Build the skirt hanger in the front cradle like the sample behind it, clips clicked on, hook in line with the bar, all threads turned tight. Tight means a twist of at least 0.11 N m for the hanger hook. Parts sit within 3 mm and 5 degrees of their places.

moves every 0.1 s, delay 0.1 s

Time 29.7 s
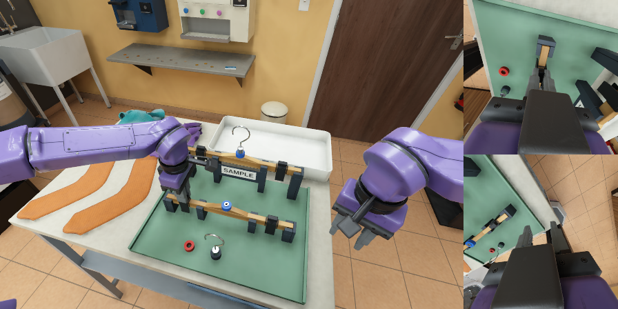C544 R555610306500600500577500436039e611533249 L463632346500600501527499596011e393559303

hold
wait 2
L500509500
L500504500
L500500500
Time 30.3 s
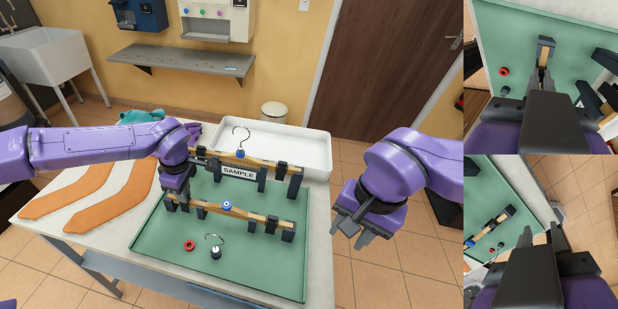C544 R555610306500600500577500437039e611533249 L463632345500600500527500596011e393559303

L500496500
hold
hold
hold
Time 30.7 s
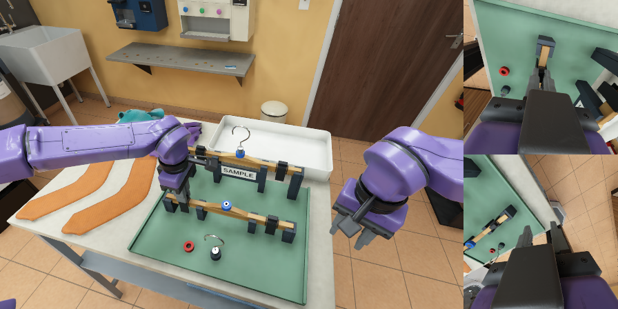C544 R555610306500600500577500436039e611532248 L463631344500600500527500596011e393558302

hold
L500499500
hold
hold
hold
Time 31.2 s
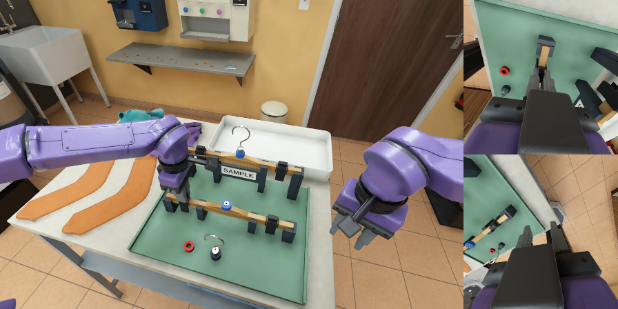C544 R555610306500600500577500436039e611532248 L463631345500600500527500596011e393558302

L500501500
L500503500500500500515
hold
hold
hold
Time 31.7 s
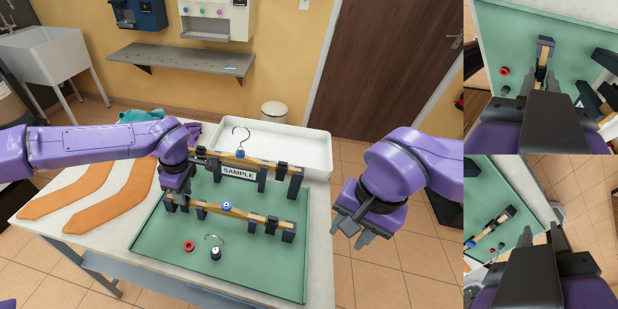C544 R555610306500600500577500436039e611532248 L463632345500600500527500596026e393559302

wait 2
L502489497500492500500
L505479494500483500500
L508474489500470500500
L511478485500460500500
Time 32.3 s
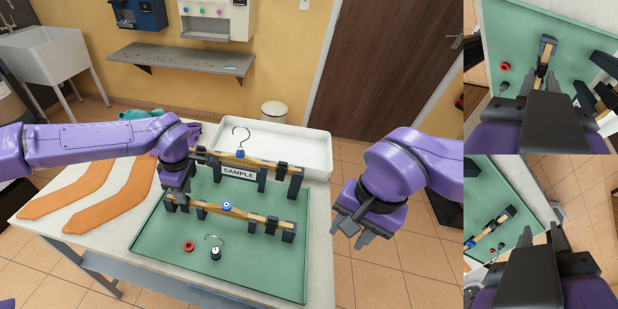C544 R555610306500600500577500436039e611532248 L464627343500600500511500599026e393557301

L512484483500453500500
L513489482500450500500
L513492482500450500500
L513494482500450500500
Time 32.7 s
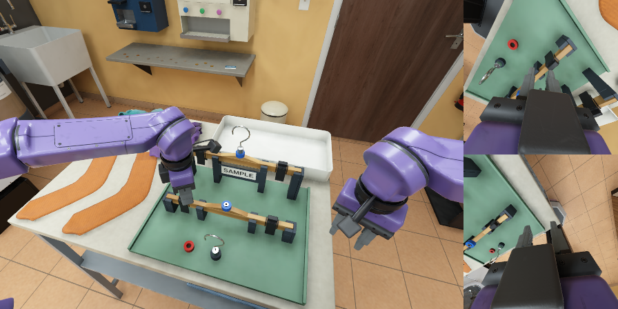C544 R555610306500600500577500436039e611532248 L468622337500600500458500591026e393556301

L513495482500450500500
L513495482500450500497
L513495482500449500500e503504504
L513495482500449500500
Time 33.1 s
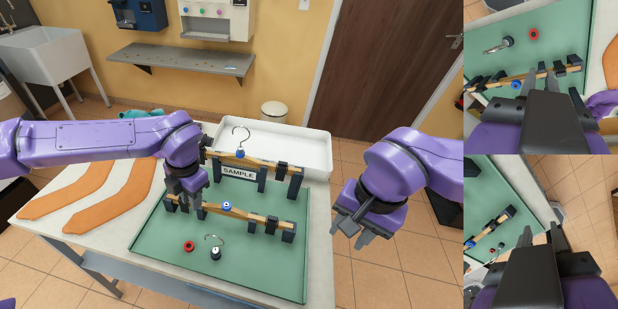C544 R555610306500600500577500436039e611532248 L473620331500600500415500553023e394556302

L513496482500449500500
L513496482500450500500
L513496482500450500500
L513495482500450500500
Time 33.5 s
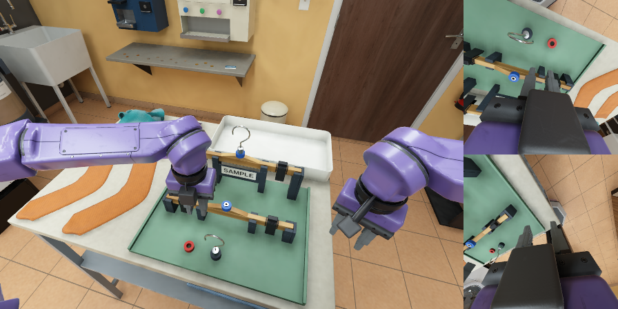C544 R555610306500600500577500436039e611532248 L477619325500600500400500498023e396557304

L513495482500449500500
L513495482500449500500
L513496481500450500500
L513497482500450500500
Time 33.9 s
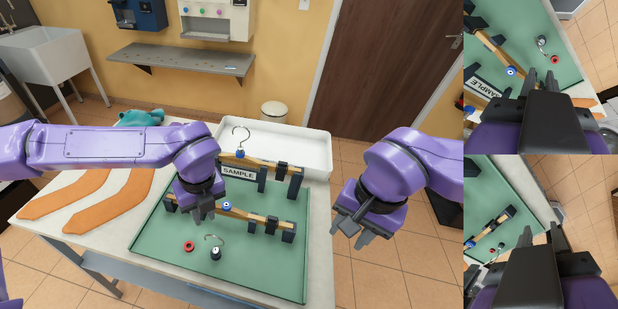C544 R555610306500600500577500436039e611532248 L481617319500600500418500443023e399557306

L512498482500451500500
L512500483500453500500
L510503486500461499500
L507505489500470499500
